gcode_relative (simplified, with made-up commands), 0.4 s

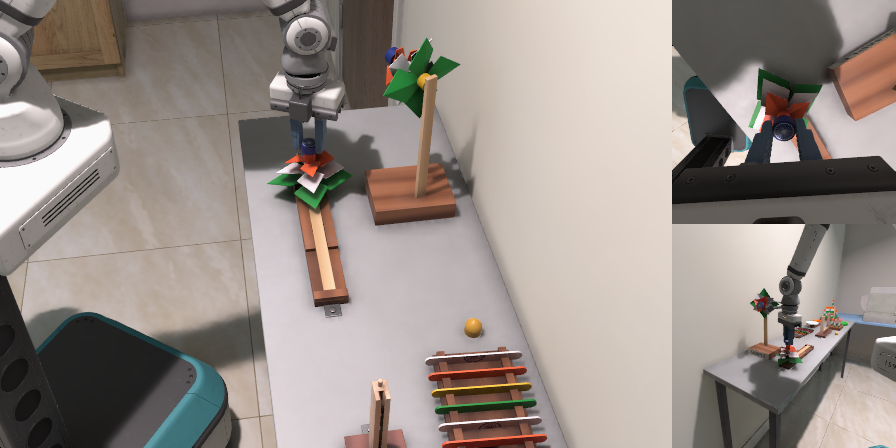R 332 -365 118, 0 -1 -100, 20 -98 1, 26. Base. Camera -632 -935 1037, 63 34 -70, 48 -88 0

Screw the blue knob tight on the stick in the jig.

G91 G1 X0.0 Y0.0 Z0.0 A0.4 B0.0 C-46.3 S22.8
